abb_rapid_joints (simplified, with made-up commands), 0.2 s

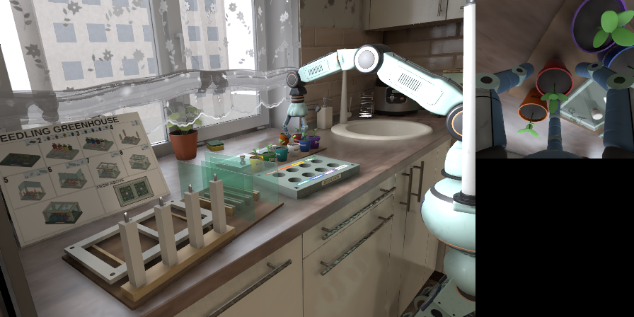R joints 1 47 54 0 73 -99, 647 -13 62, -1 0 -100, -14 99 0, 64, tips 0 -40 146, 35 20 147, -35 20 147. Torso joints 304. Base. Camera -251 1159 397, 72 -63 -28, -67 -74 -7
MoveAbsJ [1.1,47.5,54.1,0.0,73.1,-99.1], v10, fine, tool0;
g_MoveTo 63.9;
Set_thumb [0.0,-40.0,146.4];
Set_index [34.6,20.0,146.6];
Set_middle [-34.6,20.1,146.6];
Set_torso [304.4];
Set_base [0.0,0.0,0.0];

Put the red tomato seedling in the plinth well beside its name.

g_MoveTo 54.5;
Set_thumb [0.0,-34.9,146.4];
Set_index [30.6,18.0,146.6];
Set_middle [-30.5,17.1,146.6];
Set_base [-0.1,0.2,0.0];
